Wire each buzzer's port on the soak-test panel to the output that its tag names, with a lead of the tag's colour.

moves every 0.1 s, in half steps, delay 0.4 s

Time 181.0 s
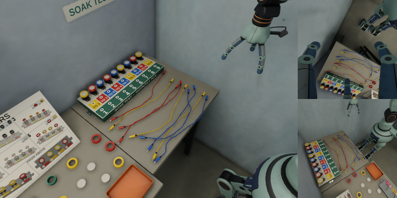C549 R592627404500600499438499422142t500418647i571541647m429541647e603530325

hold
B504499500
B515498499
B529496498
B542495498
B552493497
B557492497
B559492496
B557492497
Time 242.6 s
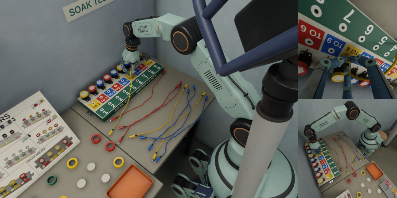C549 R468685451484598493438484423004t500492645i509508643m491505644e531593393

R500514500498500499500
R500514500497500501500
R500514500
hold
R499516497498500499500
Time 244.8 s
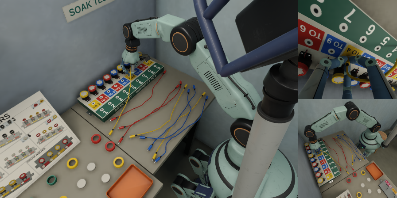C549 R468686451485599494437486423004t500492645i508508642m491505643e530594393

R500504500
hold
R500506500
hold
Rt500509493i489492491m513493490
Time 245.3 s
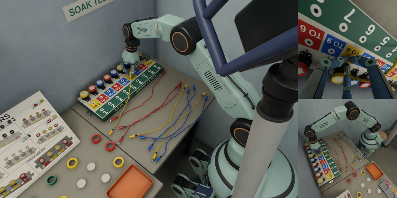C549 R468685451485599494437486423004t500492645i508508643m491505643e531593392

Rt500491498i507504499m493504499
Rt500491498
Rt500490498i507505499m493505499
Rt500486500i507504498m493505498
Rt500490502i511505502m490507502
Rt500494503i509503504m493505504
Ri504500504m497502504
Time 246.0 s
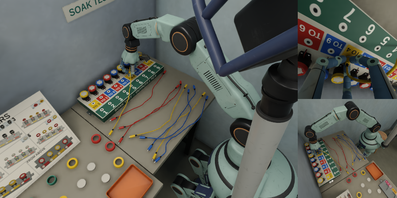C549 R468686451485599494437486423013t500486643i511509641m487506642e530593392

Rt500499503i501499503m499500503
Rt500499504i500499502
Rt500498504
hold
Rt500495502
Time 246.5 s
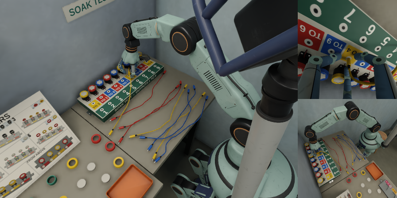C549 R468686451485599494437486423037t500475645i523515644m476514645e530593392

R498506499t500509499i497498501m503498501
R499498497
R499488497m504498500
R499478497t500507499i496497500m505498500
R499478497t500506500i495497500m505498500
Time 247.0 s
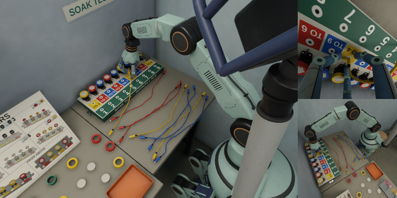C549 R468685451486599495437487423036t500476648i523514646m477513646e530593392

R499486497t500506500m505498500
Rt500505500i495497500m505497500
Rt500506500i495497500m505497500
Rt500506500i495497500m505497500
Ri495497500m505497500
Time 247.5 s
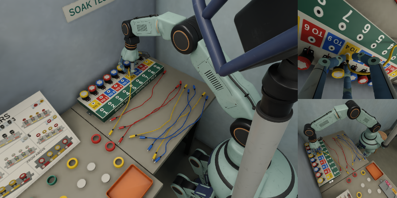C549 R468681450485599494437486423019t500488647i518510647m482510647e531591391

Rt500501499i495497499m505497499
Rt500503499i498499499m502499499
Rt500513493i485492491m514492491
Rt500523485i474485480m526485480
R500502500t500528479i466480471m533481471
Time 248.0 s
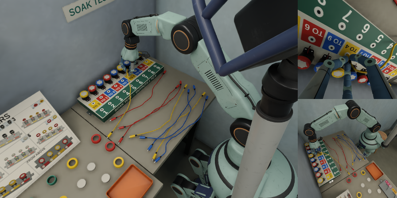C549 R468681450485599494437486423006t500495648i513507648m488507647e531591391

R500504500t500525481i467480471m531484474
R500508500t500521483i471484474m529484474
R499512502i471484475
R500512500
R500510500t500521484
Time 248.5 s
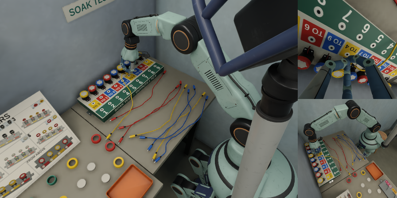C549 R468681450485599494437486423000t500502644i508504644m492503645e531591391

R500508500i470484474
R500506500
Rt500516488i476488481m525488481
Rt500510493i483492488m518492488
Rt500503497i491497495m510497495
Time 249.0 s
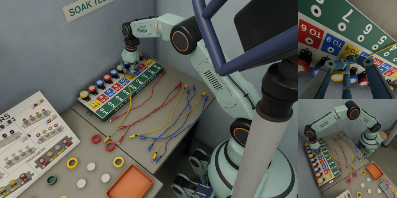C549 R468684450485599494437486423000t500502643i509503645m491503645e531592392

Rt500497501i499502500m502502500
Rt500497500i500502500m501502500
Rm501502500
Rt500495501i499502501m501502501
R500502500t500496502
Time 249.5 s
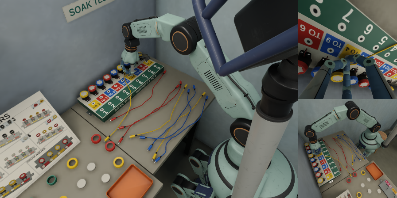C549 R468685450485599494437486423000t500500644i510504645m490503645e531592392

R500506500i499501501m502501501
R500506500i498499500m503499500
Rt500501500i497498500m503498500
Rt500501500i497498500m504498500
Rt500498500i497498500m504498499
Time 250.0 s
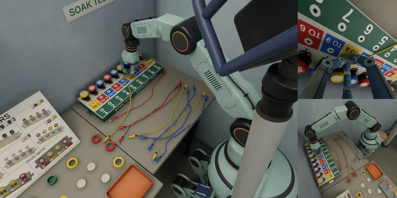C549 R468685450485599494437486423004t500494645i511507647m489506647e531592392

Ri496497500m504497499
Rt500499500i497498500m502498499
Rt500504499i496498497m505497497
Ri496498497
hold
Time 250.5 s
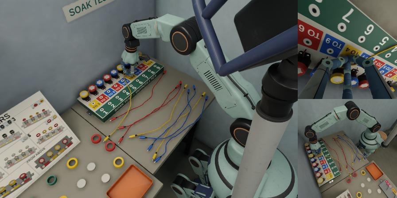C549 R468686450485599494437486423001t500493646i508505647m492505648e530593392

R500504500
R500508500t500503498
hold
Rt500509495i488493492m513492492
Rt500519488i476486481m525485480
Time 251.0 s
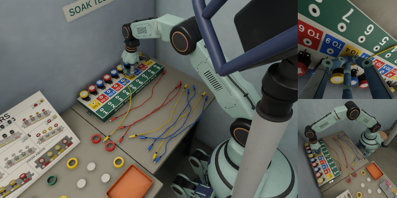C549 R468686450485599494437486423000t500493647i507504647m493504647e530593392

Rt500527481i468481469m534481468
Ri469481471m533481469
Rt500525482m532481469
hold
hold
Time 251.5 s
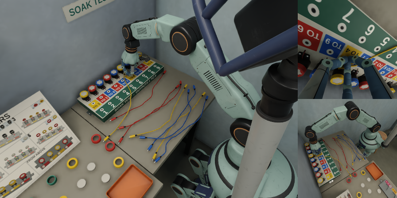C549 R468686450486599494437486423000t500495645i506504646m494504646e530593392

R500496500501500498500
R500488500501500496500t500524482i471482472m531482470
R501472498503500492500t500518488i477486481m525485479
R502460494504500489500t500512492i484491488m518490487
R502454488506500487500t500505496i492495494m510495493
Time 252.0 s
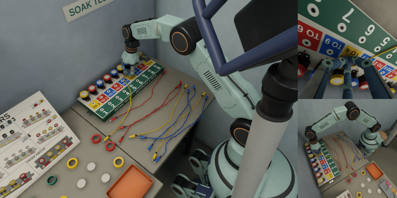C549 R468686450486599494437486423000t500496645i505504645m495504646e530593392

R504456482506500489500t500499499i499500499m502499498
R506466483503500491500i499500499m502500498
R506476487503500491500
R502488494
hold
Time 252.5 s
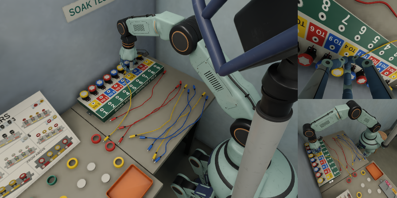C549 R468677448494600498437495423000t500494645i506505646m494504646e530591389

R500500500
Rm504499499
Ri497499499
hold
Rt500502500
hold
